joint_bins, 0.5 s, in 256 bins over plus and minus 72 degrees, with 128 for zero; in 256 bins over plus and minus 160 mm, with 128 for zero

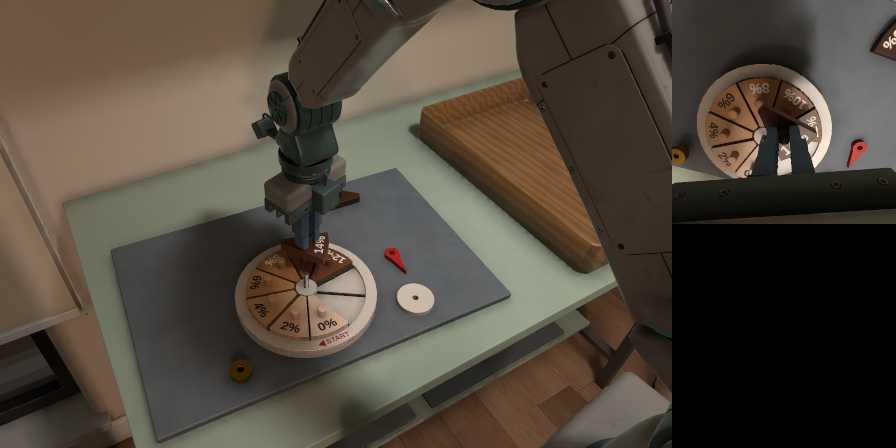R joints -9 37 -7 104 7 39 -14, 569 34 99, 0 0 -100, 22 -98 0, 12. Torso joints 581. Base. Camera 110 333 639, 58 -44 -69, -59 -81 3

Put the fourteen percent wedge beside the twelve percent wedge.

140 124 137 147 120 112 96 0 128 128 128 128
